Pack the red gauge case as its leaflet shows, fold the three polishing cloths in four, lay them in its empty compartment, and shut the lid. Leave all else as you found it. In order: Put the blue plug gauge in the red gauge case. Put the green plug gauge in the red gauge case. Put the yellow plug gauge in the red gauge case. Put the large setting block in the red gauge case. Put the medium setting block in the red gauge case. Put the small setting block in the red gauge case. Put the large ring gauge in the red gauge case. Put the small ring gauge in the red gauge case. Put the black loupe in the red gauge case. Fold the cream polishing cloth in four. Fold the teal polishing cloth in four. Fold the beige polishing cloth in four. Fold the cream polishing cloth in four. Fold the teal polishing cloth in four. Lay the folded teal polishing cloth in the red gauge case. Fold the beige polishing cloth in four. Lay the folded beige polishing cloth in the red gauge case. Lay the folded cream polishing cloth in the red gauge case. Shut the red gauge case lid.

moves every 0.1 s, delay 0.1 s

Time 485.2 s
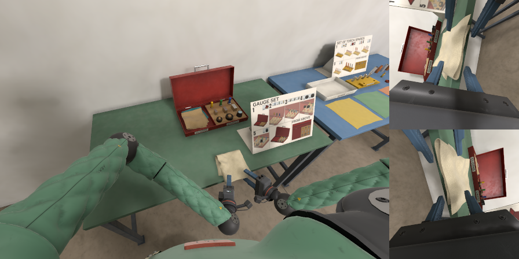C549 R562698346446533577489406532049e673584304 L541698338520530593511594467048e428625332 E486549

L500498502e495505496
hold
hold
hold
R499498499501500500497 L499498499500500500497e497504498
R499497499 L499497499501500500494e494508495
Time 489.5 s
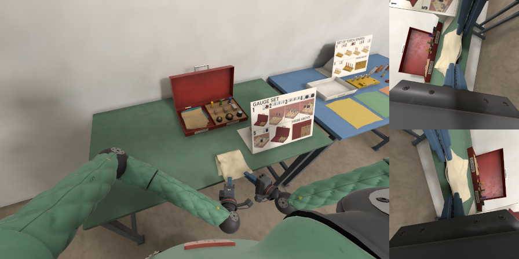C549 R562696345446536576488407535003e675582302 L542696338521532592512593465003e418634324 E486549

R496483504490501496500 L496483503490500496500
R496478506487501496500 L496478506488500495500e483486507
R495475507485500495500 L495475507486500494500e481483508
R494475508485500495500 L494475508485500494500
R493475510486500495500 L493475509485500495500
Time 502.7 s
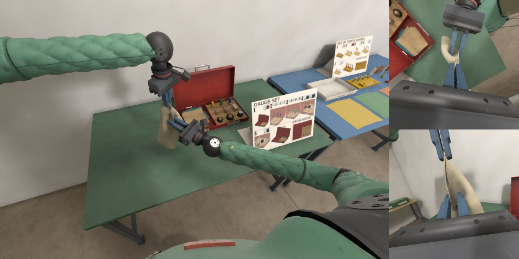C549 R472627375417483553554500584014e637643306 L472608375501600499446500416003e356545325 E486549

R499496497
R499496498
hold
hold
R499499498
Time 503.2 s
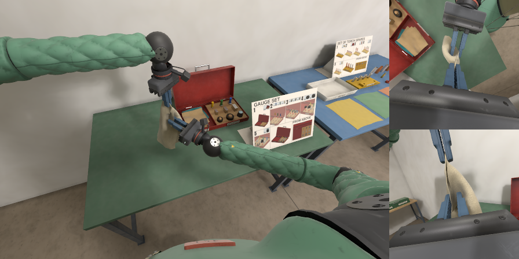C549 R472626375417483553554500584014e637643307 L472608375501600499446500416003e356545325 E486549

hold
hold
hold
R499498499501500500494
hold
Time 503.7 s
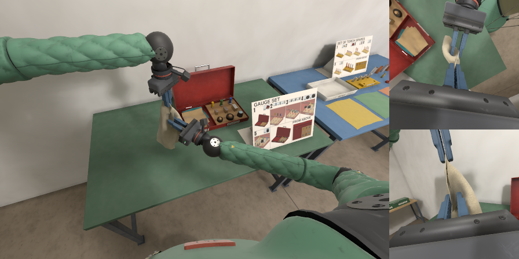C549 R472626374417482553554500584008e637643307 L472608375501600499446500416003e356545325 E486549

R499499498500500500497
hold
R499499498500500500497
hold
R499498499
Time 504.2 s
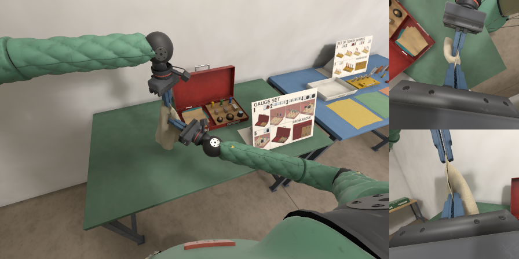C549 R472626374417482553554500584003e637643306 L472608375501600499446500416003e356545325 E486549

hold
hold
hold
hold
hold
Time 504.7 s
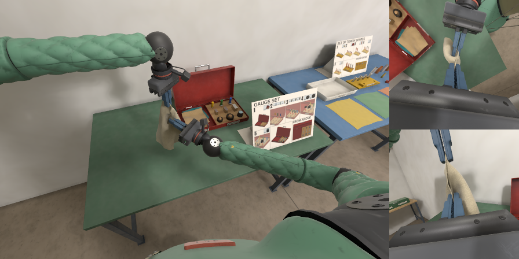C549 R472626374417482553554500584003e637643306 L472608375501600499446500416003e356545325 E486549

hold
hold
hold
hold
R500498498499500498500
R501498497498500496500 L500499498500500499500
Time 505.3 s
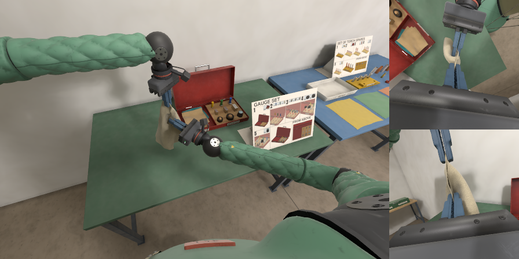C549 R472626374417483553554500584003e637642308 L472608375501600499446500416003e356545325 E486549

R503498497496500494500 L500499498499500498500
R505498496495500492500 L500499498498500498500
R507497495494500490500 L500499498498500497500
R508497493492499488500 L501499498498500496500
R508498493492499486500 L501499497498500496500
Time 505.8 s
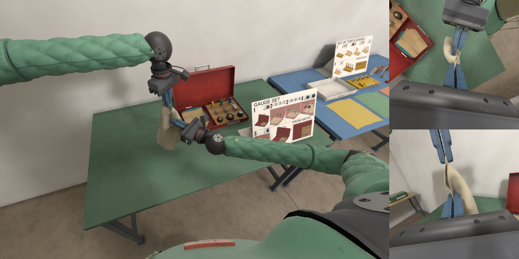C549 R474626373416499554554500584003e645621322 L472608375505600497446500416003e355547324 E486549

R508498494492500486500 L501500497498500496500
R509497494492500487500 L502501497498500496500
R510498494491500487500 L502501497497500496500
R510498493491500487500e503457521 L503501497497500496500e502507501
R511498493492500487500e501458519 L504502498498500496500
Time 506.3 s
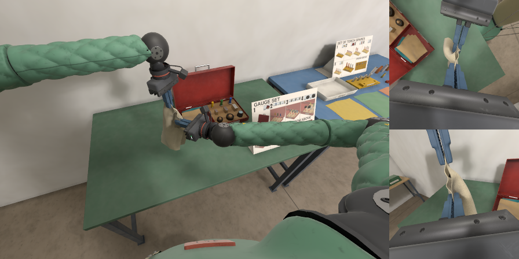C549 R480625370419528552554500584003e649596334 L474609374512599492446500416003e353551323 E486549

R511498493492500486500e500462517 L504502498498500496500
R511499494492499486500 L504503497497500495500
R510499494492498487500 L504503497498499496500
R511498495492497487500 L504503498498497496500
R511497496493496487500 L505502497498496496500
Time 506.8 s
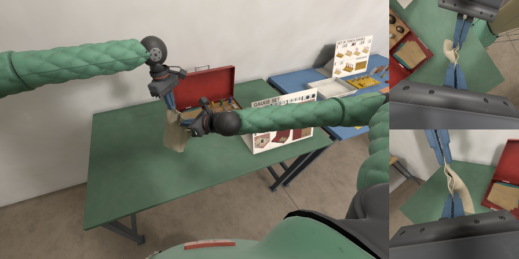C549 R486625367429554545553499585003e650578340 L476611374520597488447500415003e353555322 E486549

R511496497494495487500 L505503497498495496500
R511496498494494487500 L506503496498493496500
R512496498494493487500 L506502497498492495500
R512496499495492487500 L506502497499493495500
R512496499495492488500 L505503497499493496500
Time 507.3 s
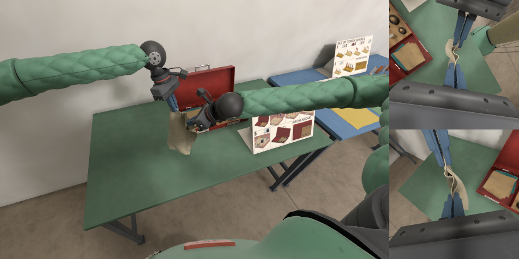C549 R493624367440574531543498590003e650563343 L480613373529595487457500410003e352560321 E486549

R512496498494493488500e493476508 L505503497498492496500
R512495498494493487500e493478509 L506502497498492496500
R511495499495492487500 L505502497499492496500
R510496500496491488500 L505502497499491496500
R509496501497490490500 L505503497499490496500
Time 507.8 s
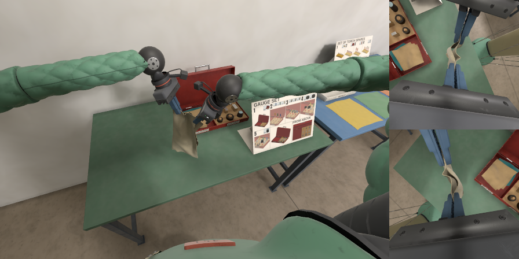C549 R500623367455588515529498596003e648553346 L483616372538592489471501404003e350565319 E486549

R507495503498490491500 L504501498500489497500
R505495506499488491500 L503501498500488497500e498502498
R504496507500487492500 L504500498500487497500
R503496508501487493500 L503500499501487498500
R503496508501486493500e489493510 L503499499501486498500
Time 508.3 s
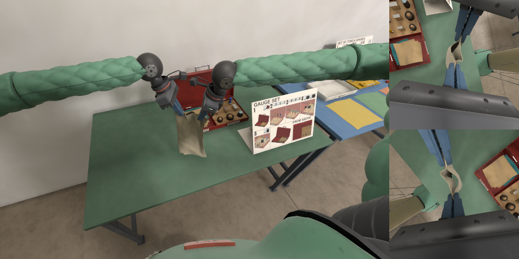C549 R504621370468594505507498600003e644549349 L486617372544590498493501400003e348565317 E486549

R503496508501486493500e486493511 L502500499501486497500
R504495509501486493500e488493510 L502500499501486497500
R503495508501486493500e486493511 L502500499501486498500
R503496508501487493500 L503501498500486498500
R503496507501489494500 L503500499500488498500
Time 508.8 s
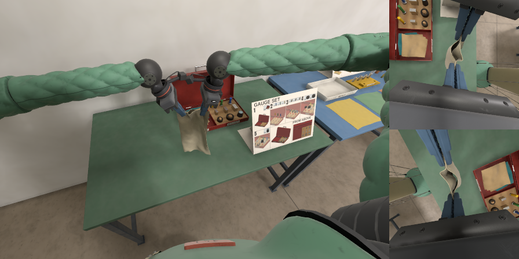C549 R506619376479598499481497598003e639544353 L487618372547588511519502402003e346566315 E486549

R502496506500490495500 L502500499501490498500
R501497504500493497500 L501499499501493499500
R501498502501495498500 L500499498500495500500
hold
hold
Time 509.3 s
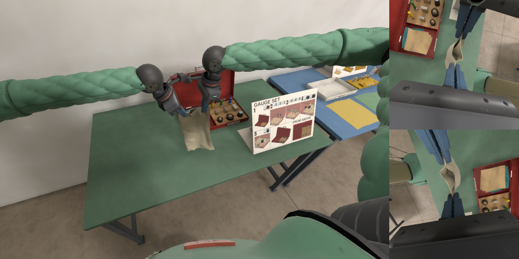C549 R508619379486599497467498594003e637543355 L488618372546587518533502406003e346567315 E486549

R499498499
hold
L499499499
hold
hold
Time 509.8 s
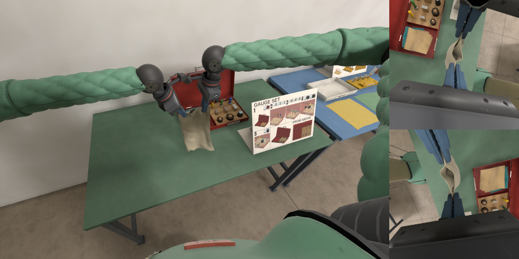C549 R507618379486599497467498594003e637543355 L488618372546587518533502406003e346567315 E486549

hold
hold
hold
hold
hold
R500499501 L500499501
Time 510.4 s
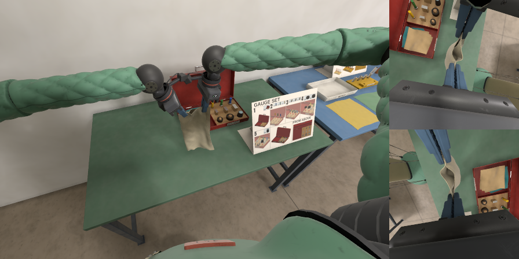C549 R507618379486599497467498594003e637543355 L488618372546587518533502406003e346567315 E486549

R503500505 L502500505
R506500510 L504501510
R508501515 L506501514
R510502519499500501500 L507502518500500501500
R512503522e502503499 L509503521
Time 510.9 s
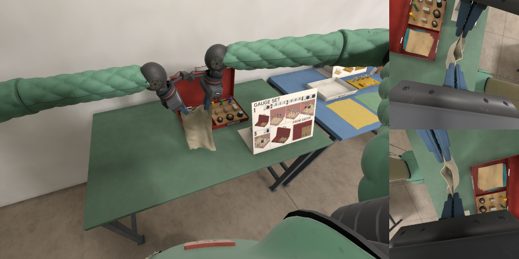C549 R511620386486599496467499594003e639545353 L491620379546587517533502405003e351568319 E486549

R512503524 L509503522500499501500
R511503524 L508504522500499501500
R509506523 L507505523
R509507524 L506507523e519505513
R508507523 L505507523e518505512
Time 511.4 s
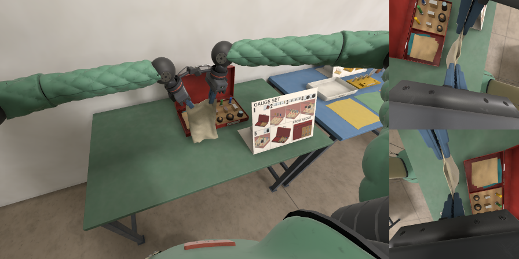C549 R517623399485599496467499594003e640546352 L496623392545588517533501406003e359569325 E486549

R507507523 L505507523e519507512
R505507521 L504507521e518508511
R503505519 L502505519
R501503516 L500503515
R498501512 L498502511
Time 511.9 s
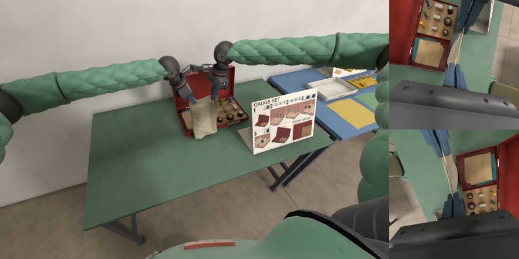C549 R520627411485599496467499594003e637548354 L498627403545588517533501406003e365571329 E486549

R498500508 L497501507
R499499504 L497500504
R499499501
hold
R500498499
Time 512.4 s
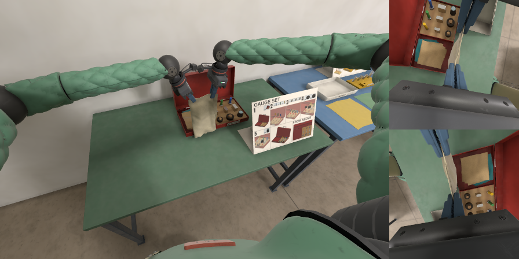C549 R519628414485599496467499594003e636548355 L497628406545588517533502406003e366572329 E486549

hold
hold
hold
hold
hold
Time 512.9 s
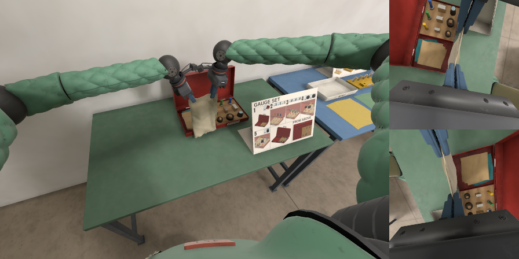C549 R519628414485599496467499594003e636548355 L497628406545588517533502406003e366572329 E486549

hold
hold
hold
R500495499500500501500 L499495499500500502500
R499491500500500502500e496498503 L499490499500500503500
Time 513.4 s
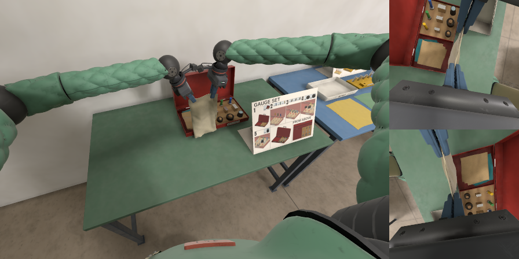C549 R519628414485599496467499594003e637548355 L497627406544588517533502406003e366571329 E486549

R499486502500500503500 L498484501500500504500
R498481504501499503500 L496479504500500504500
R496480509501499503500 L494478509500500504500
R493480516501500503500 L492479515500499504500
R490484523 L489483522500499503500
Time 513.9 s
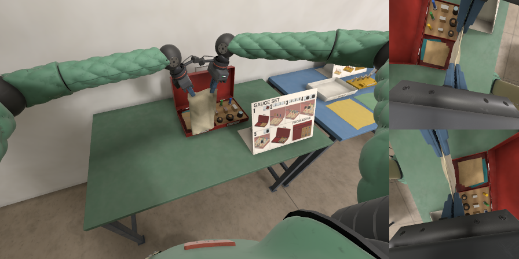C549 R518620419479598497467496594003e636547355 L496619411538591517533504406003e368564332 E486549

R489488528501500501500e477499516 L487488527501500502500e512494508
R488493530e473499518 L487493530
R488494531502500500500 L487494531502499501500
R488495531 L487495530
R489497530502500501500 L487496530
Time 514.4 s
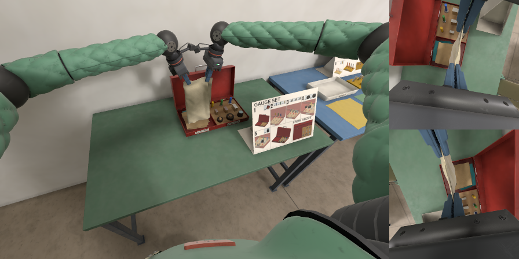C549 R512616435478598498467494594003e626545361 L490615427536591519533506406003e373561334 E486549

R489498530502500501500e469505518 L487498530502500501500
R489498530502500500500 L488499530
R489497528502500500500 L488499528e521504510
R490499525502500500500 L488499526e520503509
R491499522 L490499522502500500500
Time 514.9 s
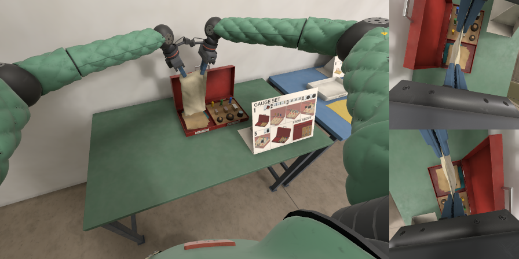C549 R506617451477597500467492594003e615546367 L484615443536591520533508406003e379561337 E486549

R492500520 L491500519
R493498518501500500500 L491499518501499501500
R494500516502500500500 L492500516501499501500
R494500515 L493500515
R494500515e472506511 L492500515
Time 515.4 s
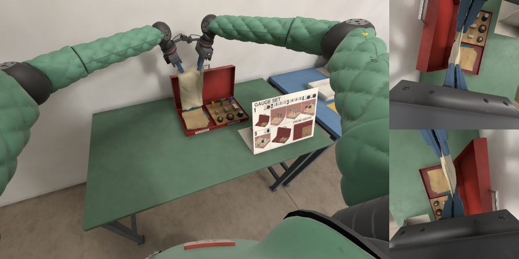C549 R503617461477597502467490594003e607547371 L481616453535591522533510406003e384562339 E486549

R494500513 L493500514
R495499511501500500500 L494500511
R497499508 L495500507
R498498504 L496499504501500500500
R499498501
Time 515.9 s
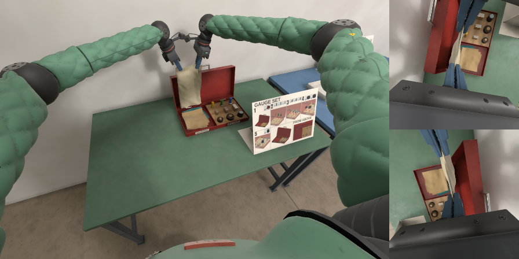C549 R501618467477597502467490594003e601548373 L479617459535591522533510406003e388563340 E486549

hold
L498498498
hold
hold
hold
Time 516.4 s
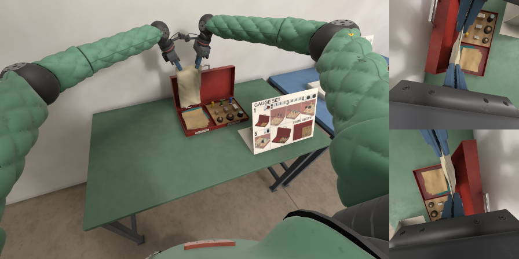C549 R501618467476597502467490594003e601548373 L479617460535591522533510406003e388563341 E486549

hold
hold
hold
hold
hold
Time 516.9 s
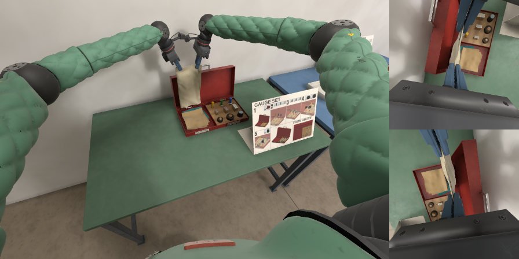C549 R501618467476597502467490594003e601548373 L479617459535591522533510406003e388563341 E486549

hold
hold
R500499497 L498500497
R500501496 L499501496
R500503494 L499503494
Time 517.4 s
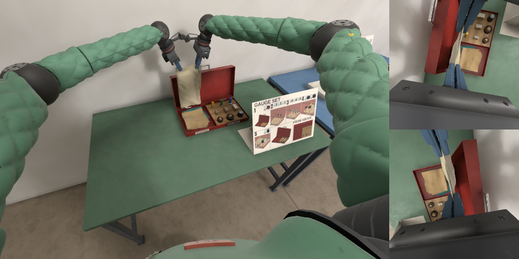C549 R501619467476597502467490594003e601549373 L479617459535591522533510406003e387564340 E486549

R501505492 L499505493
R502506491499500499500 L499507491499499500500e509507503
R502507489 L500508489e508506503
R503507488 L501507488499500500500
R504507487 L502506487
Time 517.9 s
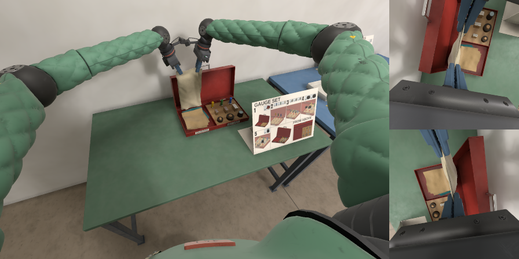C549 R502623463477597502467491594003e604550372 L479622455535591521533509406003e385565339 E486549

R505505486499500499500e497506502 L503505486499500500500
R505505485e498505501 L503504485
R504504485e498507501 L502504485
R505505484499500500500e499509501 L502506484499500500500
R505506485e498508502 L503506485
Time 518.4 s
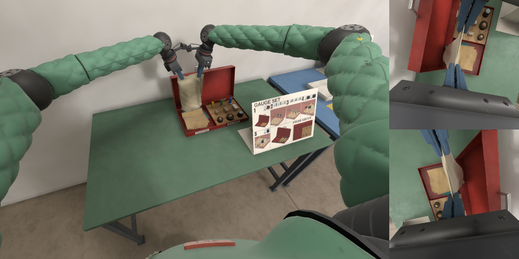C549 R504627456478597500467492594003e609550370 L482625448536591520533508406003e381567338 E486549

R505507486499500499500 L503507485499499500500
R505508485 L503509485
R505508485499500499500 L503509485499500500500
R505509485 L503509485
R505510485 L503510485499500500500
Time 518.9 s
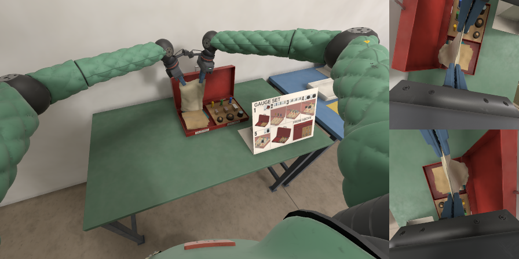C549 R506632449479598499467494594003e614552368 L484630441536591519533506406003e379570336 E486549

R505511484499500500500 L503512484
R505512484 L503512484499500500500
R505513485e498508501 L503513484e505510501
R505513485499500499500 L503514484499500500500e505509501
R505512485 L503514484
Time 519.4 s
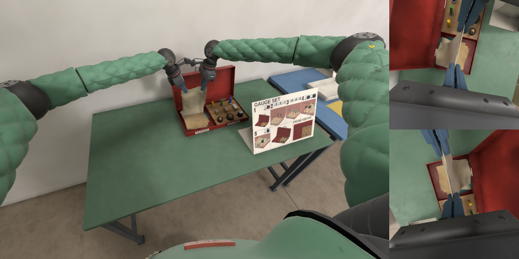C549 R509639442479598497467495594003e618554366 L487638434537591517533505406003e377573335 E486549

R505514484 L503514484
R505514485 L503513485499499500500
R505513485499500500500 L503513485
R505513486 L503514485499500500500
R505514486499500499500 L502515485
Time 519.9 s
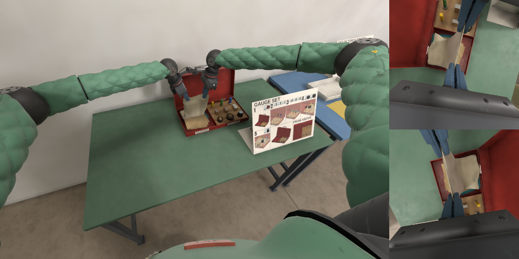C549 R511647435479598496467497594003e622558364 L489646427537591516533503406003e375578333 E486549

R504513487 L502514487499500500500
R503510489 L501511488
R503507491 L501507491
R503504493 L500504493
R502501496
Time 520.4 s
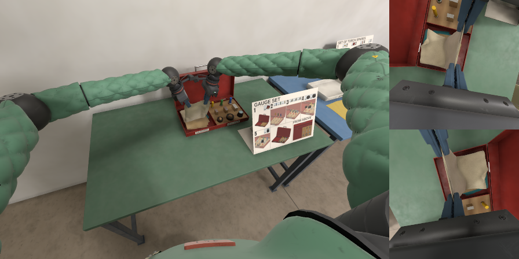C549 R513653430479598496467497594003e624560363 L491651422538591516533502406003e374581332 E486549

L499500498
hold
hold
L498498498
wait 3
R501498496e492501505 L499498496e507499504
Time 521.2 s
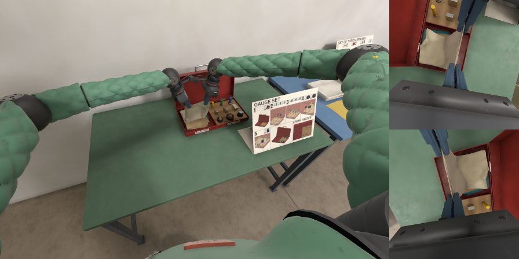C549 R513653430479598496467497594003e624560363 L491652422538591516533502406003e374581332 E486549

R503498493499499499500 L501498493e506500503
R505497490 L502497489
R506497487 L504498485499500500500
R506498485 L504499484
R506498485 L504499485500500501500
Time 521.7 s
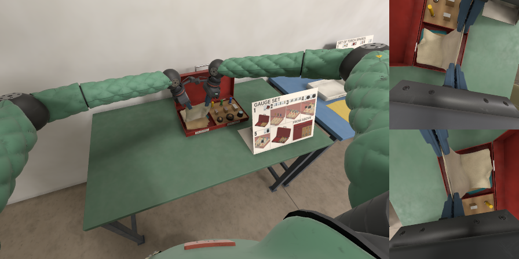C549 R515653426480598495467498594003e627559361 L493652418538591515533502406003e373581331 E486549

R506500488501500500500 L503501487
R504502490 L502503489501500501500
R503506493 L501507493
R501510497 L499510497
R500512501 L497513501
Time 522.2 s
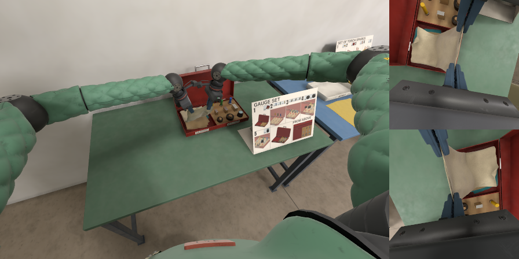C549 R517656421480598496467497594003e630561359 L495654414537591516533503406003e373583331 E486549

R499512504 L496513504e509507503
R498512507 L496512506499500500500
R498511508499500500500e484508509 L495511508
R497510510 L495512510
R497509512500500499500 L494511511499499500500
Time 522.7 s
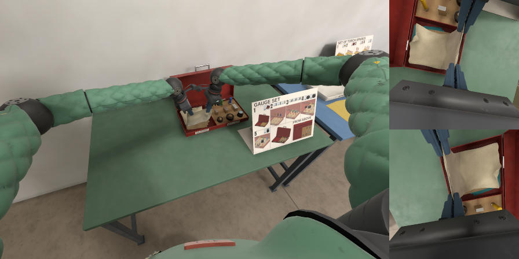C549 R516663425479598494467499594003e625564361 L494661417538591515533502406003e376586331 E486549

R496510512 L494510512
R495508512499500499500 L493509513
R496507513 L493508513499500500500
R496508513 L493509513
R496509513 L493510513
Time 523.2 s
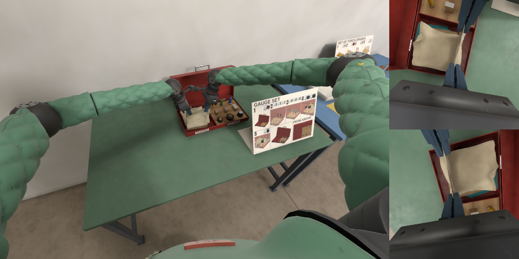C549 R514669432480598493467500594003e619568365 L491667425539591513533500406003e380590332 E486549

R496508512e478510510 L493510512
R496508512500500500500 L493509511
R497507511 L494509511
R497508511 L494510511
R497508510500500499500 L494510510e519507506
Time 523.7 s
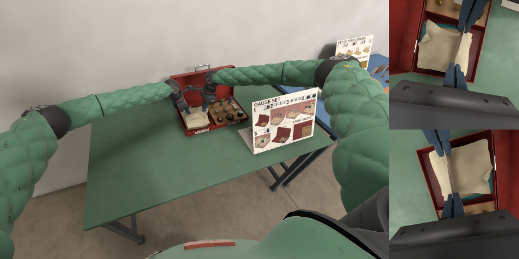C549 R512674439480598492467500594003e612571367 L489673432539591513533500406003e384593333 E486549

R497508509 L494509509
R498507508 L494508508
R498505506 L495507505
R499502504 L496503503
L497500501
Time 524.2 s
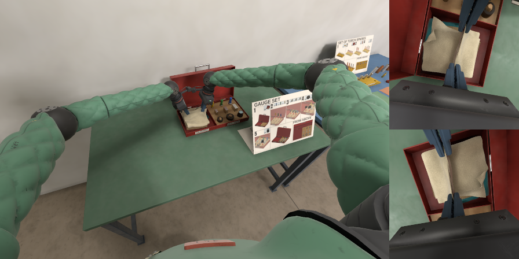C549 R510679444481598492466501594003e608574369 L488678437539591513533500406003e387595334 E486549

R501499499
hold
R501498499
hold
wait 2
R500499500 L497499500
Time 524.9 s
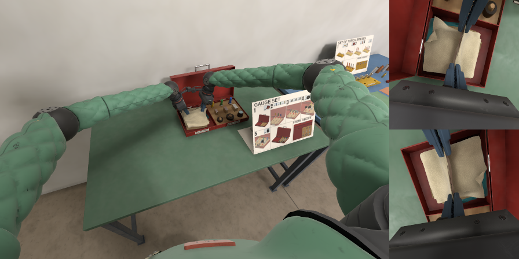C549 R510679444481598492467501594003e607574369 L487679437539591513533500406003e388595334 E486549

R498500502 L496500502501500501500
R495502506501500499500 L494501505502500502500
R493503509502500499500 L492502508504500502500
R491504510502500498500e473508508 L491503509505500502500
R490505511502500498500e470508509 L491504510505500502500
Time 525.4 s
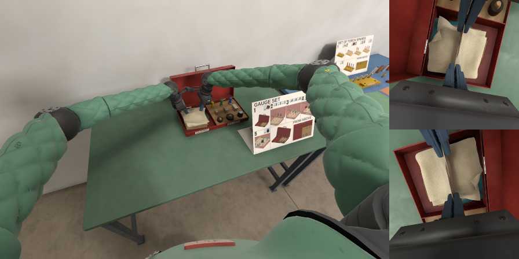C549 R507682448482598494467500594003e602576371 L485681441537591518533505406003e388596334 E486549

R490504510502500499500 L492503509505499502500
R490505509 L493503507504499502500
R490504508502500500500 L494502506504500502500
R491504507 L496502505505500501500
R492504506 L495503505505500501500
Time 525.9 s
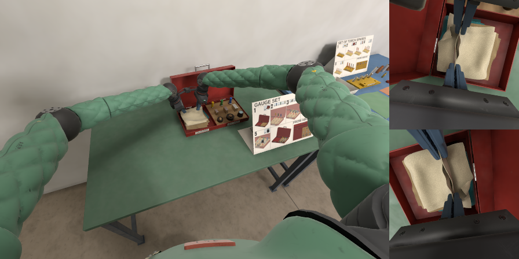C549 R502685454483598497467498594003e594578373 L482683445534591525533514406003e389596334 E486549

R492505506501500500500 L495503504504500501500
R493505504 L496502503503500501500
R495506503 L497501502503500501500
R497506501 L499500501503500501500
R498505499 L499500500
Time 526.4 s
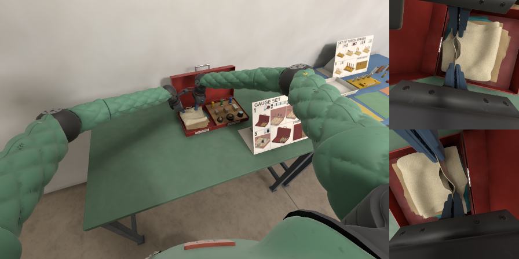C549 R499689457483598497467497594003e590581373 L480685448532590530532520407003e389597333 E486549

R499503499
R499501499
hold
hold
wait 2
L500498498
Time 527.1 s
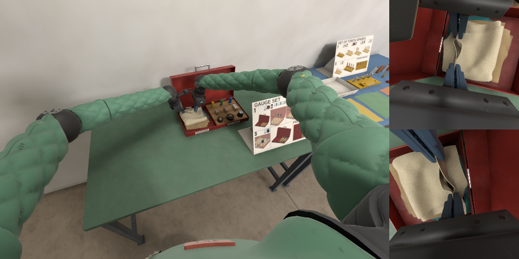C549 R499691457483598497467497594003e589582373 L480686448532590530532520407003e389597334 E486549

R500498498 L501497498
L500497498
hold
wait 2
R499498500501500500500 L500499499501500500500
R500499502 L500499500502500501500
